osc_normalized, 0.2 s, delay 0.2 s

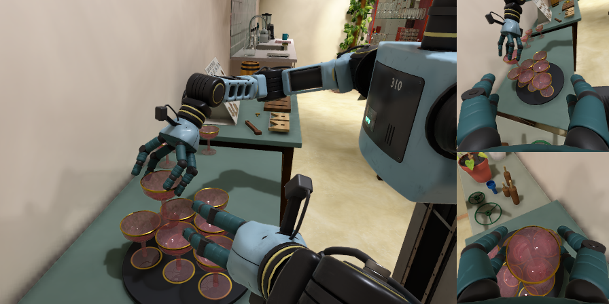R 553 40 230, 38 60 -70, 84 -54 -1, 76, tips 19 -46 131, 19 46 131, -19 47 131, -19 -47 131. L 378 245 274, 32 -86 -40, -91 -17 -38, 112, tips 19 66 131, 19 -66 131, -19 -66 131, -19 66 131. Base. Camera 377 568 544, 6 -90 -42, -100 -7 2

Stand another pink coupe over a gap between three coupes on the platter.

[-0.003, -0.010, -0.005, 0.000, 0.000, 0.000, -0.36, 0.000, 0.000, 0.000, 0.000, 0.000, 0.000, 0.000, 0.000, 0.000, 0.000, 0.008, 0.006, 0.000, 0.000, 0.000, 0.000, 0.000, 0.000, -1.00, 0.000, 0.000, 0.000, 0.000, 0.000, 0.000, 0.000, 0.000, 0.000, 0.000, 0.000, 0.000, 0.000, 0.000, 0.000]
